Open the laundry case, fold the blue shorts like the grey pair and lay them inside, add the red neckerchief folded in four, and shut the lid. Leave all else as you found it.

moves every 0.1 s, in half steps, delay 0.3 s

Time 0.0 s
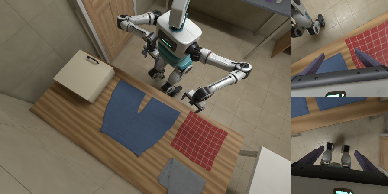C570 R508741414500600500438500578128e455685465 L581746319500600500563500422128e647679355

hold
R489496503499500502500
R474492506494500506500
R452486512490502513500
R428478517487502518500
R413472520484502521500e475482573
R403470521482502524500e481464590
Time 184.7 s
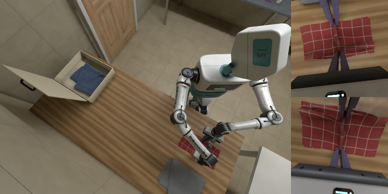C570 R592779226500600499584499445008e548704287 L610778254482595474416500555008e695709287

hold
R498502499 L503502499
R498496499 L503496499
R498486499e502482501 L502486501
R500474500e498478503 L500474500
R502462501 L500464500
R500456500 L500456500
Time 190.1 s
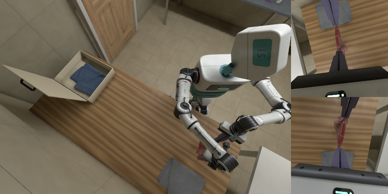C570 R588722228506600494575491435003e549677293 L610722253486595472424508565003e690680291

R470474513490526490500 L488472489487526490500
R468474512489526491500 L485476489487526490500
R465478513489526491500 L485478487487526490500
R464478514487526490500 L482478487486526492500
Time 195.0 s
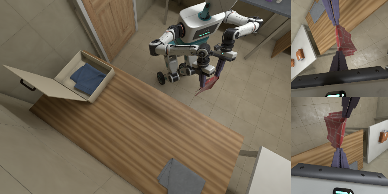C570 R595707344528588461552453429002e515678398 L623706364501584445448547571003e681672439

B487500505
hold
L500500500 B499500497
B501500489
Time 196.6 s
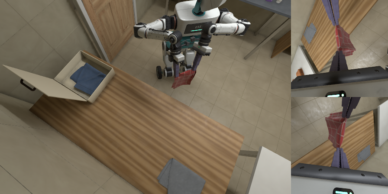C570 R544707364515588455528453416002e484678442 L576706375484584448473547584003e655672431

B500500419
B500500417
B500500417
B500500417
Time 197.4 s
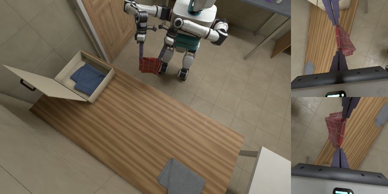C570 R486707404493588453488453413002e467678496 L519706399463584460513547587003e618672414

B500500429
B500500434
B500500439
B500500444
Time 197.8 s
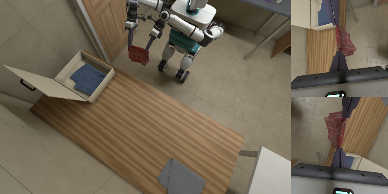C570 R465707432482588456468453418002e468678527 L496706420455584470533547582003e595672412

R501500498 B500500450
L501500498 B500500456
B500500463
B500500471
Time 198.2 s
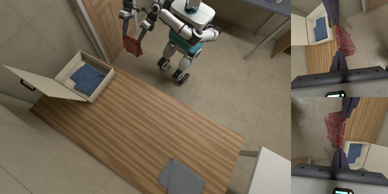C570 R453707458475588460453452425002e474678551 L482706440450584479547547575003e577672414

R501500498 B500500479
L501500498 B500500486
L502500497
hold
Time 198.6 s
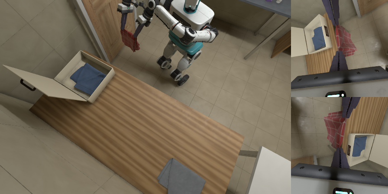C570 R449707473471588463446452431002e480678565 L475706452448584484555547569003e567672417

R501500498
hold
hold
hold
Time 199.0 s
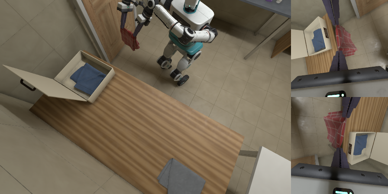C570 R449707475470588463445453431002e481678568 L475706454448584485556547568003e565672417

hold
B502500500
B508500500
B516500500
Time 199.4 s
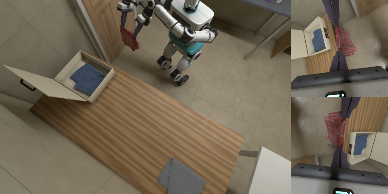C570 R449707475470588463445453431002e481678567 L475706454448584485556547568003e565672417

B525500500
B534500500
B542500500
B549500500
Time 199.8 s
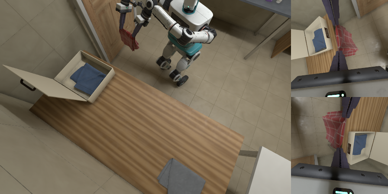C570 R445707472470588463445452431002e479678565 L471706451448584485556547568003e562672415

B554500500
B559500499
B563500499
B567500500
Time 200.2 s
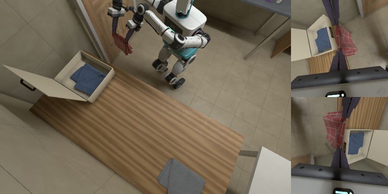C570 R430707460470588463445452431002e465678555 L456706439448584485556547568003e549672405

B569500500
B570500500
B569500500
B568500500
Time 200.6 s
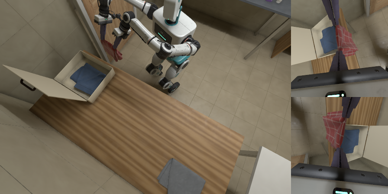C570 R405707441470588463445453432002e438678533 L431706419448584485556547568003e521672383

B566500499
B562500499
B558500500
B552500500
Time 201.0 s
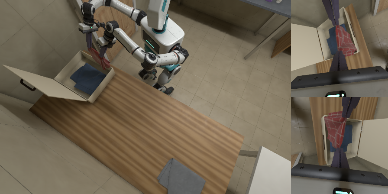C570 R384707424470588463445453432002e420678519 L410706403448584485556547568003e503672369

B546500500
B539500500
B532500500
B524500500
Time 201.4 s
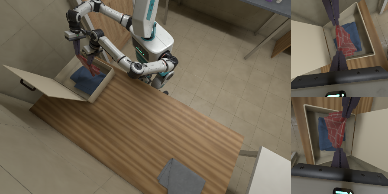C570 R365707409470588464444453432002e400678503 L391707388448584485556547568003e483672353

B515500500
hold
hold
hold
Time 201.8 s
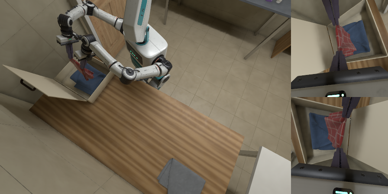C570 R354707401470588464444453432002e388678494 L380707380448584485556547568003e471672344

hold
hold
hold
hold
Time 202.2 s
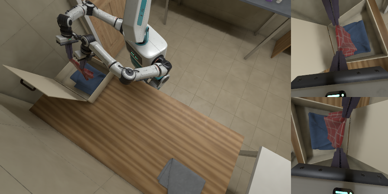C570 R354707401470588463445453432002e387678494 L380706380448584485556547568003e470672344

hold
hold
hold
hold
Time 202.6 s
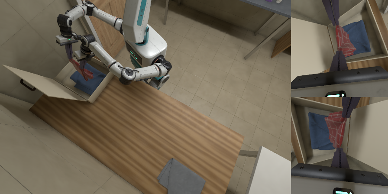C570 R354707401470588463445453432002e387678494 L380706380448584485556547568003e470672343

hold
hold
hold
hold
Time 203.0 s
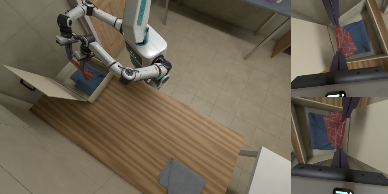C570 R354707401470588463444453432002e387678494 L380706380448584485556547568003e470672343

hold
hold
hold
hold
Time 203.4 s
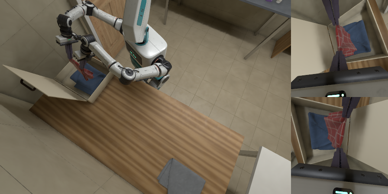C570 R354707401470588463444453432002e387678494 L380706380448584485556547568003e470672343

hold
hold
hold
hold
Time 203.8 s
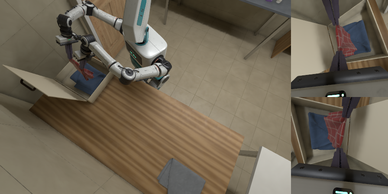C570 R354707401470588463444453432002e387678494 L380706380448584485556547568003e470672343

hold
hold
R496500495 L496500495
R490500490 L492500491
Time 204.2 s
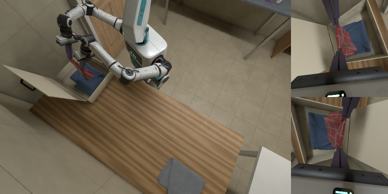C570 R354707401470588463445453432002e387678494 L380706380448584485556547568003e470672343

R484502484 L486502488499498502500
R479502481499498502500 L482502483497496501500
R474504476 L476504477497496501500
R470506472497496501500 L471506474496496503500
R466512467496496503500 L468512471
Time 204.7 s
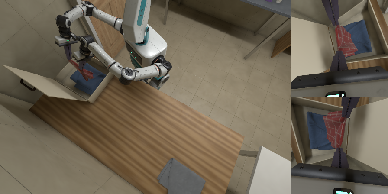C570 R352707399470588463444453432002e387678491 L379706378447584485555547568003e470672344

R464514466496496503500 L468514471499496502500
R467518465496496503500 L468516471498496503500
R468520468496496503500 L470520472496496503500
R470522472498496503500e497504477 L473522475497496501500
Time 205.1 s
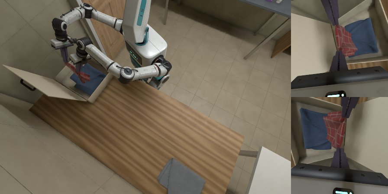C570 R346709394470587461447451431002e385679486 L373708373447583482553549569003e468674346

R472524473499496502500e497504480 L474524476498496503500
R475528475497496501500 L479530477498496503500
R474536476497496501500 L480536479499496502500
R476544477498496503500 L480542482497496501500
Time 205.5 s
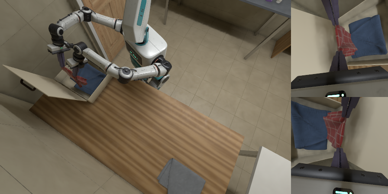C570 R338713387470586459450449430002e384680481 L366712367447582479551551570003e466677348

R481548480498496503500 L483548486497496501500
R487548486 L488548489
R492546493 L492548493
R501546503 L501546503
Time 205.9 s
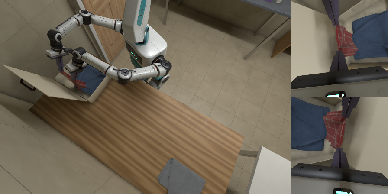C570 R333721381471585457453448429002e382684477 L361720363447581476548552571003e464681348

R507546513 L509546512
R512544523e499514534 L513544521
R517542528e501512539 L518544526
R518540529e502512538 L518540529
